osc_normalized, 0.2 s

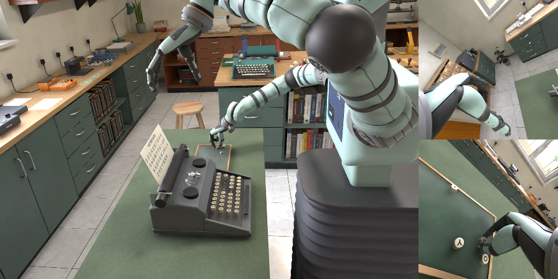R 480 -431 22, 0 1 -100, 96 -26 0, 4, tips 13 27 105, 13 50 105, 5 37 58. L 469 239 545, 0 0 -100, -87 -50 0, 81, tips 13 10 103, 18 -89 104, 3 -90 105. Base. Camera 306 888 746, 14 -88 -46, -99 -12 -7

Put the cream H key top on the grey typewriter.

[-0.001, 0.006, 0.063, 0.000, 0.000, 0.000, 1.00, 0.000, 0.000, 0.000, 0.000, 0.000, 0.000, 0.000, 0.001, -0.013, 0.000, 0.000, 0.000, 0.000, 0.000, 0.000, -1.00, 0.000, 0.000, 0.000, 0.000, 0.000, 0.000, 0.000, 0.000, 0.000, 0.000, 0.000, 0.000]
